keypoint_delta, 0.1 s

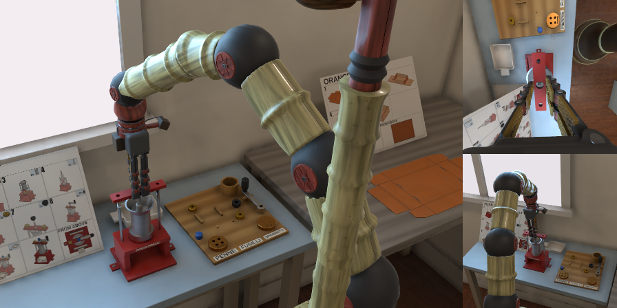R -213 869 1154, 1 100 0, 49 0 -87, 28. Camera 1118, 2 55 83, 100 -3 0

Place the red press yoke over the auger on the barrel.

R501503501512499477486500522
